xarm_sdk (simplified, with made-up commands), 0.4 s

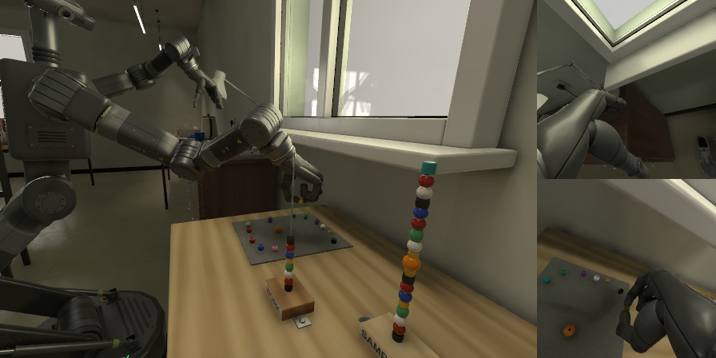R 435 -653 110, 8 11 -99, 81 -59 0, 1, tips 18 34 106, 19 56 108, 6 45 66, -10 41 59, -22 41 54. L 497 -86 362, 0 0 -100, -100 0 0, 96, tips 15 12 123, 21 -106 124, 4 -106 125, -13 -107 122, -28 -104 102. Camera -2 -1010 315, 65 72 -25, 74 -67 2
right.set_servo_cartesian([434.7, -652.6, 110.3, -179.7, -7.9, 53.9])
right.set_gripper_position(11)
right.move_thumb(17.8, 33.9, 106.5)
right.move_index(18.9, 55.8, 108.4)
right.move_middle(6.4, 44.6, 66.2)
right.move_ring(-10.3, 41.4, 59.3)
right.move_little(-21.6, 41.1, 53.8)
left.set_servo_cartesian([496.6, -86.3, 362.0, 179.9, 0.1, -90.0])
left.set_gripper_position(850)
left.move_thumb(15.1, 12.0, 123.1)
left.move_index(21.1, -105.7, 124.2)
left.move_middle(4.0, -106.2, 125.3)
left.move_ring(-12.5, -106.9, 121.6)
left.move_little(-28.1, -104.4, 102.2)

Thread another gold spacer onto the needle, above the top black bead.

right.set_servo_cartesian([375.1, -700.3, 180.6, -179.7, -8.0, 53.9])
right.set_gripper_position(0)
right.move_thumb(18.2, 37.1, 104.6)
right.move_index(19.5, 52.5, 106.6)
right.move_ring(-10.6, 41.7, 59.0)
right.move_little(-20.9, 40.1, 54.6)
left.set_servo_cartesian([496.7, -86.0, 362.4, 179.9, 0.0, -90.0])
